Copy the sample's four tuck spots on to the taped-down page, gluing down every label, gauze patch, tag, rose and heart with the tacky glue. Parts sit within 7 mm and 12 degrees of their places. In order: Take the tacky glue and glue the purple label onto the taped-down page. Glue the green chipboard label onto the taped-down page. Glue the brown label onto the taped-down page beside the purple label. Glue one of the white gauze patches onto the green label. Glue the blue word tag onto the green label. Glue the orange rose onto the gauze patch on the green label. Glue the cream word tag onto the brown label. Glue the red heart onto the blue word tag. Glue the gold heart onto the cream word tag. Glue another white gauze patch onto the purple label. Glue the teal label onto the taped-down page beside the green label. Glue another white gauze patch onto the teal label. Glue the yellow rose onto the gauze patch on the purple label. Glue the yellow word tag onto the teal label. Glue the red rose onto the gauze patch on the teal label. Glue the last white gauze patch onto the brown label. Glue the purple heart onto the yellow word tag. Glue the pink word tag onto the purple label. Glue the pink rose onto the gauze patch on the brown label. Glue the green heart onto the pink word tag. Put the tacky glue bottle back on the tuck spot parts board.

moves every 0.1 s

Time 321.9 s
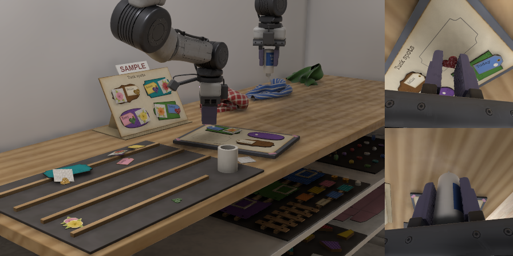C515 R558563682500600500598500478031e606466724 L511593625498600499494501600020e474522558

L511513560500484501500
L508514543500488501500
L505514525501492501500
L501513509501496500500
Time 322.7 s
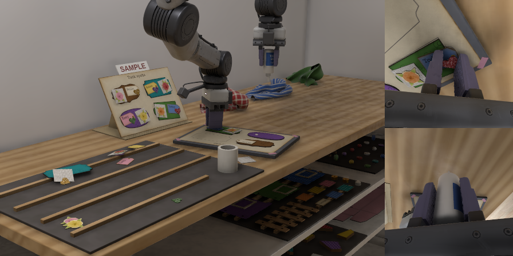C515 R558563682500600500598500478031e606466724 L515602645497600499475500597020e488521577

hold
L500500500
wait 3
L500500500500500500507
hold
hold
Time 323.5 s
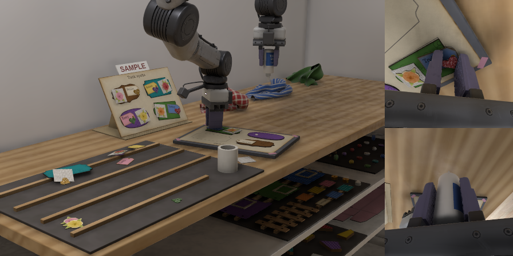C515 R558563682500600500598500478031e606466724 L515602645498600499475500597025e488521577

hold
hold
R497500491 L500496500
R492500478 L500491499
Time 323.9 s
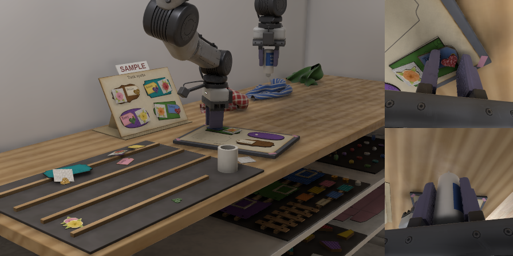C515 R557563680500600500598500478031e606466724 L515600645498600499475500597027e487521577

R485502459 L495486493501502501500
R480504444 L488485485502505501500
R476506434 L476485470503510502500
R475508433 L465487455503515503500
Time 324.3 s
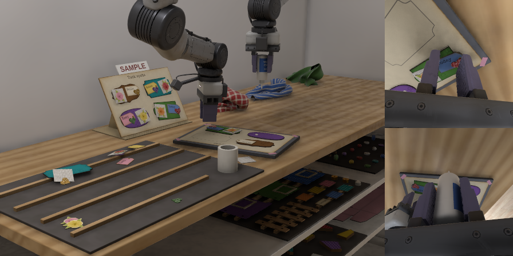C515 R549565657500600500598500478031e596483718 L509594637495600503485497599027e480521568

R475510434e462556465 L458489446503517504500
R476512434e461553460 L457492444504518504500
R477516435e463549454 L457494445504518504500
R478520436e466544449 L456496444503518505500
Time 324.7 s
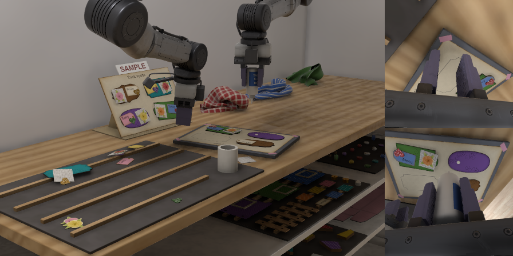C515 R540571630500600500598500478031e581505702 L491591614491599510510491599027e461517546

R480527442e470536449 L456497444503518505500
R482534449 L457497445503517505500
R488534465 L457498444503517505500
R494528482500500500500 L458499445503517506500
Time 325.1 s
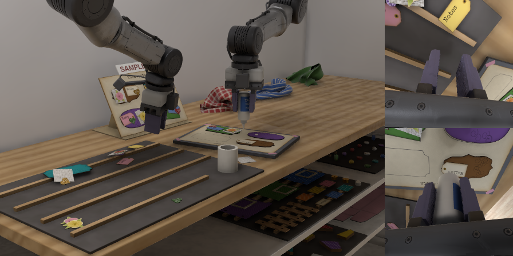C515 R533583612500600500598500478031e571517683 L473590591487598516535489593027e447505525

R498521496 L457500446503517506500
R500517500 L458500446502517507500
R500510501 L456500445502517507500
L458501444502517507500
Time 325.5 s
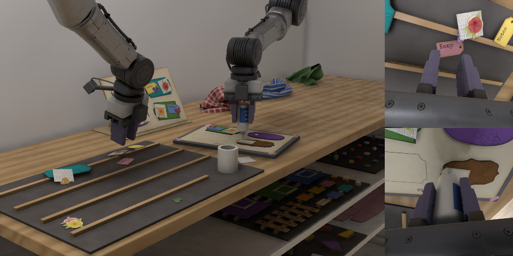C515 R533589612500600500598500478031e570519680 L456590569482596524557490582027e440490508

R500495500 L457502445502517507500
R500489501 L458503445502517508500
R504485506 L458505446502516508500
R509485514 L460507448501515508500
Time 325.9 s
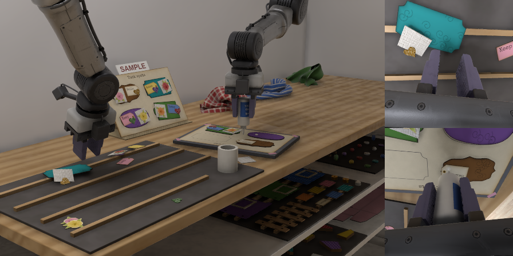C515 R534585613500600500598500478031e571518682 L439591547478593531575496566027e439478495

R519486529 L469509460501512507500
R527488542 L480509474501508505500
R524492535 L491507489500504502500
R512496516 L497503496
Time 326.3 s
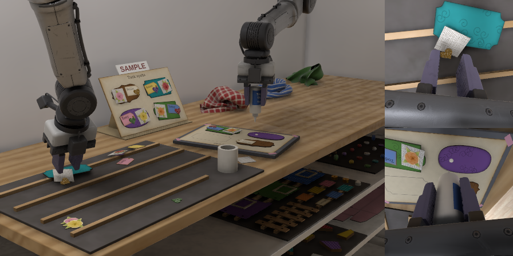C515 R543581626500600500598500478031e580511694 L432595538477591534582500557027e442476491

R500499501
hold
hold
hold
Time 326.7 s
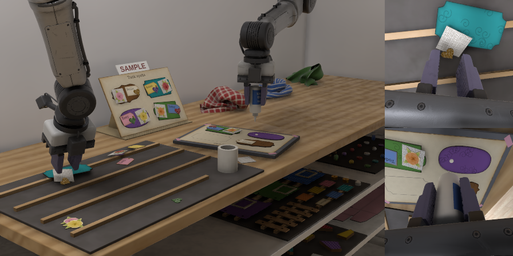C515 R542581626500600500598500478031e581511694 L431594537476591533582500558027e442476491

R514499521500500500504e511486518 L497506503501497498503
R528497542 L495512506502495497500
R537496557 L495517510
R536497554 L497517508
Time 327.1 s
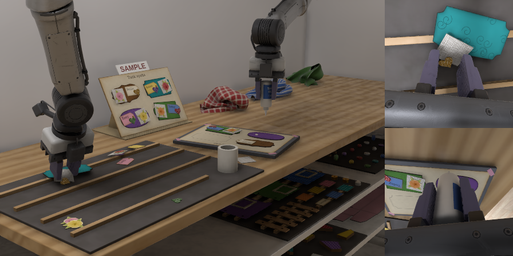C515 R553579643500600500598500478031e589501705 L430599539478591534579497561030e443480493

R535499553 L495512504500499500500
R533499550 L497508503
R522500533
R508500512 L500501499
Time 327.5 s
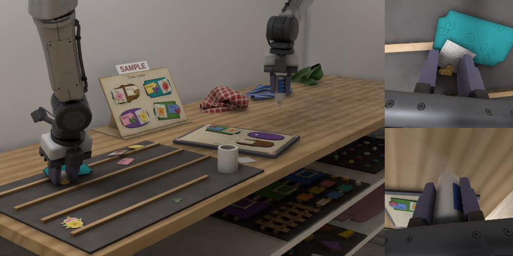C515 R564579659500600500598500478031e601486714 L429602540477591534579496562030e444484496

hold
hold
hold
R513502520500500500507 L500500501500500500497
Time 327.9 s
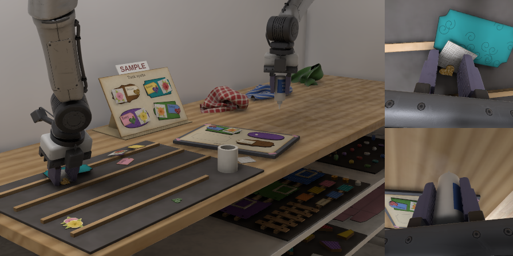C515 R564579659500600500598500478031e601486715 L429602540477591534579497562030e444484496

R525503538 L500501501
R527504540
R517505525 L501501501500500500497
R507505510 L499501499500500500497
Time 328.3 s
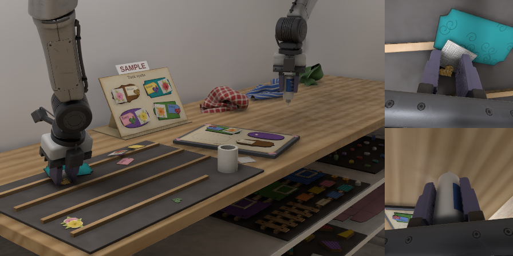C515 R573581672500600500598500478031e606477718 L429602541477591534579497562024e444484496

hold
L499501499500500500497
R499499500
L499501499500500501497
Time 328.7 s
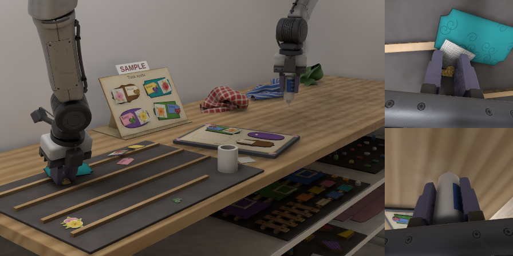C515 R573582673500600500598500478031e607477718 L429602540478591534579496562020e444484496

hold
hold
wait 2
L500500500
L500496500
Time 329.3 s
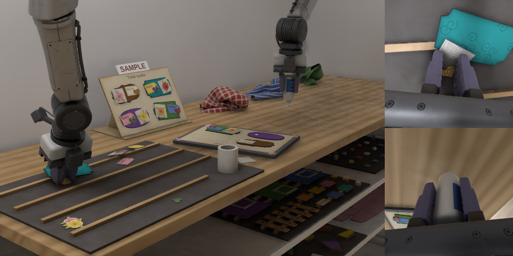C515 R573581673500600500598500478031e607476718 L429602540477591534579497562020e444484495

L500490499
L500483499
L499480499
R500500500 L500486500
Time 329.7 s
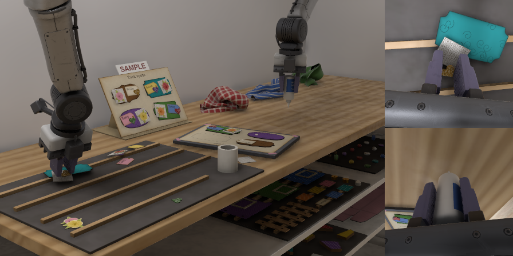C515 R573581673500600500598500478031e607476718 L429596540477591534579497562020e442479493

hold
L501500500500500499500
hold
hold
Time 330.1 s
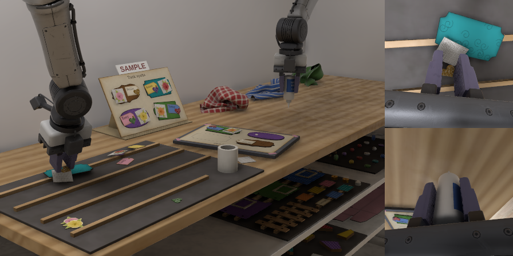C515 R573581673500600500598500478031e607476718 L429595540477591534579496562020e441477493

L508495506500497499500
L519491514499493497500
L536489526499487494500
L549491534499482492500e496509512
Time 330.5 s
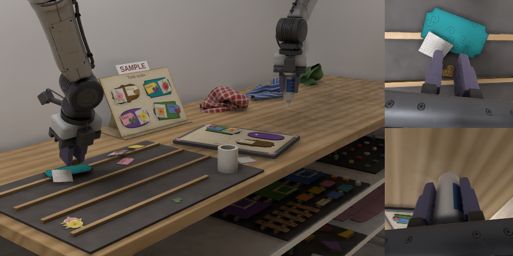C515 R573582673500600500598500478031e607476718 L436592545478592531572494569020e440477494

L558494539499479491500
L558497541498479492500
L558498540498479492500
L558499540498479493500
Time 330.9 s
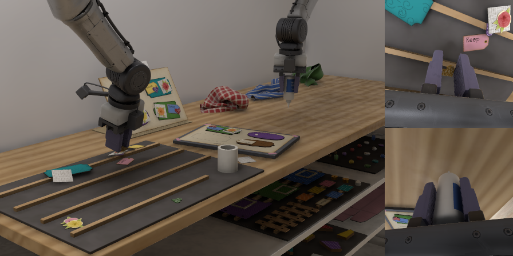C515 R573581673500600500598500478031e607477718 L460590561481595523548489587020e442487501

L558500540498478494500
L558501540498479494500
L558501540498479494500
L557502540498478495500
